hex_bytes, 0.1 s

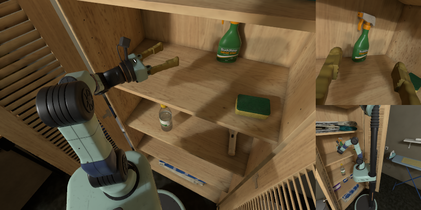R -9 332 458, 88 0 48, 48 0 -88, 81. Camera 1611, -9 78 61, 99 11 0

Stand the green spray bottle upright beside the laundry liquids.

7FE7F993382B7F37FA311
